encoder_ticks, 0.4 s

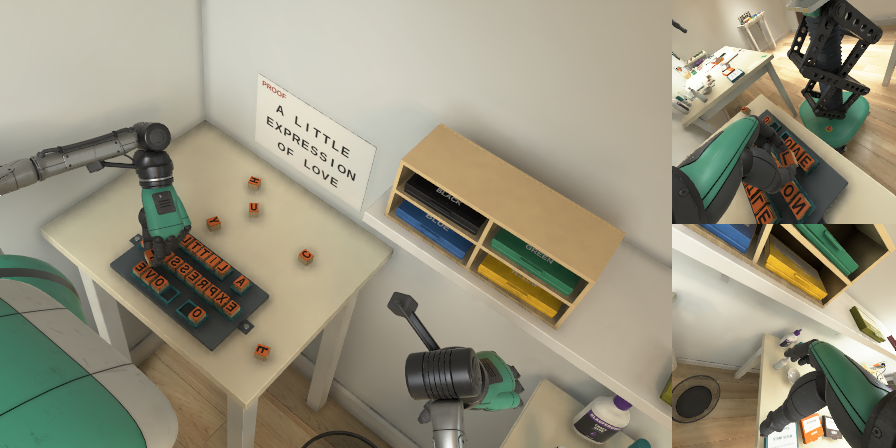R joints 82 30 -64 102 -132 95 -120, 544 -54 273, 0 0 -100, 100 0 0, 96, tips 15 -12 123, 21 106 124, 4 106 125, -13 107 122, -28 104 102. L joints -26 69 26 88 108 -98 -92, 276 478 68, -21 -1 -98, -7 100 0, 10, tips 15 -30 124, 16 -64 125, 6 -45 63, -10 -42 56, -22 -41 51. Torso joints 280. Base. Camera 132 -235 1060, 39 50 -77, 87 -47 13
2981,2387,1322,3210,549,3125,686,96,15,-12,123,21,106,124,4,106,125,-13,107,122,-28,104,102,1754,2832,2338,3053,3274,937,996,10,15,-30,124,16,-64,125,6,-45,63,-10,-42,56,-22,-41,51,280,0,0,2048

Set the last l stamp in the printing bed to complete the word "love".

2982,2387,1322,3210,550,3127,686,96,15,-12,123,21,106,124,4,106,125,-13,107,122,-28,104,102,2086,2912,1933,3115,3221,836,762,0,16,-41,121,18,-52,121,6,-45,63,-10,-42,56,-21,-41,51,280,0,0,2048
